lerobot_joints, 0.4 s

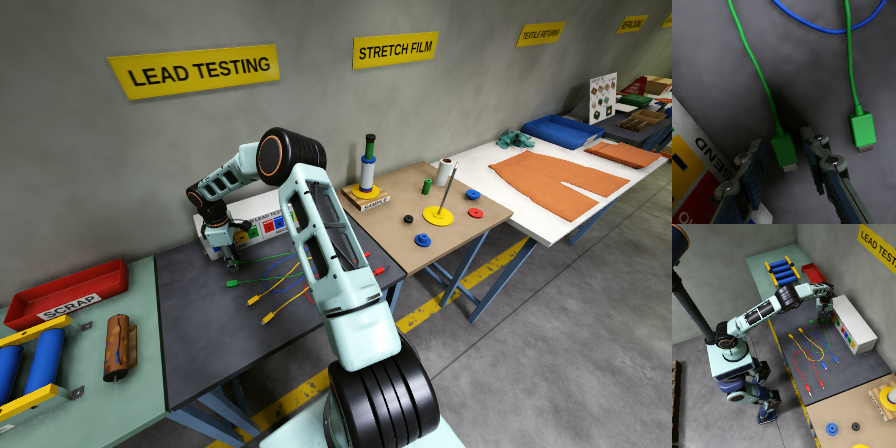R joints 13 59 36 77 -37 56 -38, 620 91 23, 0 1 -100, -94 35 0, 37. Torso joints 380. Base. Camera -10 90 682, 62 -40 -68, -54 -84 0
{"j1.pos": 12.9, "j2.pos": 58.9, "j3.pos": 36.4, "j4.pos": 77.4, "j5.pos": -37.4, "j6.pos": 55.7, "j7.pos": -38.2, "grip.pos": 27, "t1.pos": 379.8, "forward.pos": 0.0, "left.pos": 0.0, "turn_left.pos": 0.0}

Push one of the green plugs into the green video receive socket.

{"j1.pos": 12.9, "j2.pos": 58.9, "j3.pos": 36.4, "j4.pos": 77.4, "j5.pos": -37.4, "j6.pos": 55.7, "j7.pos": -38.2, "grip.pos": 0, "t1.pos": 379.8, "forward.pos": -0.1, "left.pos": 0.1, "turn_left.pos": 0.0}
